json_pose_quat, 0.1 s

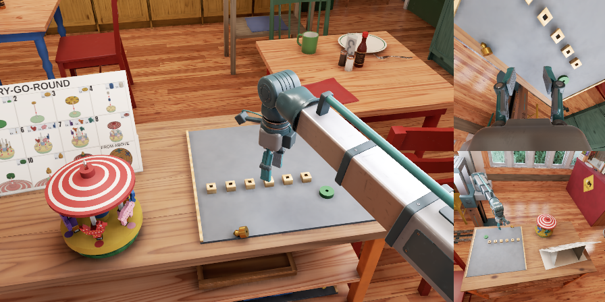R 293 -636 992, 1 0 -100, -67 -74 -1, 50. Base. Camera 526 73 1649, -13 -77 -63, -98 18 -1
{"arm": {"position": [0.293, -0.636, 0.992], "rotation": [0.002, -0.933, 0.359, -0.003], "gripper": 0.050}, "base": [0.000, 0.000, 0.000]}

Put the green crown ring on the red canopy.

{"arm": {"position": [0.224, -0.642, 0.972], "rotation": [-0.003, -0.934, 0.359, 0.000], "gripper": 0.053}}
